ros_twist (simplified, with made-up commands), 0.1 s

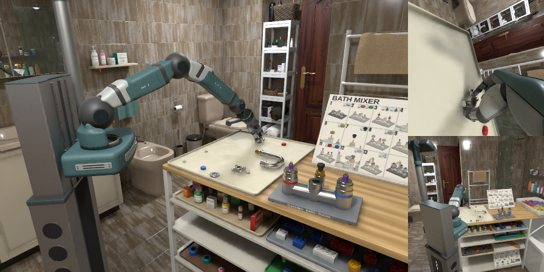R 720 358 901, 39 -22 -89, 50 87 0, 21, tips 16 22 124, 15 72 125, 6 44 74. Base. Camera 358 -923 1359, 6 95 -31, 100 -8 -4

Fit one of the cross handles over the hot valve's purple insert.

twist: {linear: {x: 0.000, y: 0.000, z: 0.000}, angular: {x: 0.00, y: 0.00, z: 0.00}}
gripper: {position: 0.017}
thumb: {thumb_x: -0.001, thumb_y: 0.053, thumb_z: 0.000}
index: {index_x: 0.000, index_y: -0.043, index_z: -0.003}
middle: {middle_x: 0.000, middle_y: 0.000, middle_z: 0.000}
cmd_vel: {linear: {x: 0.000, y: 0.000}, angular: {z: 0.00}}
